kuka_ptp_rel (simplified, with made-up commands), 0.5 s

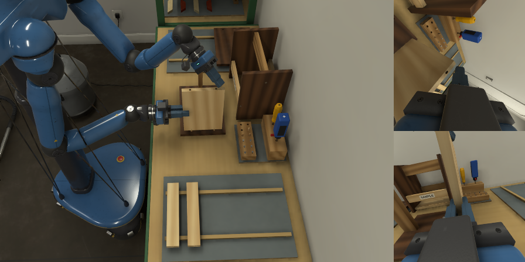R joints -30 -19 114 -84 -28 83, 505 -94 154, 100 3 2, 3 -100 0, 16. L joints -25 33 106 12 -88 80, 635 -90 311, 61 -50 -62, 47 -39 79, 0. Torso joints 715. Base. Camera 527 -1026 1278, 1 59 -80, 100 -2 0

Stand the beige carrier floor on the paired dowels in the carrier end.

R: PTP_REL {A1 0.35, A2 0.41, A3 -4.52, A4 -7.84, A5 0.53, A6 8.91}
R: GRIP(0.0)
L: PTP_REL {A1 -0.10, A2 -2.98, A3 -1.72, A4 -0.38, A5 4.64, A6 -0.48}
